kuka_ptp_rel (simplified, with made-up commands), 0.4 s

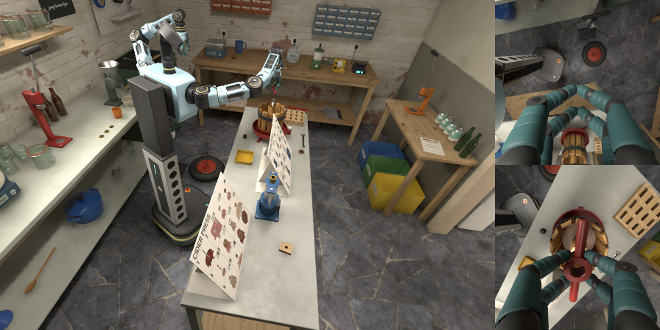R joints 98 41 -74 59 -96 111 -138, 573 -334 340, 0 0 -100, 91 -40 0, 15, tips 19 -16 130, 19 15 130, -19 16 130, -19 -15 130. L joints 140 60 -99 107 -55 115 73, 360 259 459, 0 0 -100, 94 34 0, 0, tips 19 5 130, 19 -8 131, -19 -6 131, -19 6 130. Torso joints 777. Base. Camera -740 -1152 1022, 61 45 -66, 63 -77 6

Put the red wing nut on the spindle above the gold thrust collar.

R: PTP_REL {A1 -0.04, A2 0.51, A3 0.12, A4 0.72, A5 0.14, A6 0.07, A7 0.23}
R: GRIP(0.3)
L: PTP_REL {A1 0.21, A2 0.03, A3 0.12, A4 0.31, A5 0.24, A6 0.04, A7 0.36}
SET_base({forward -0.3, left -0.2, turn_left 0.00})
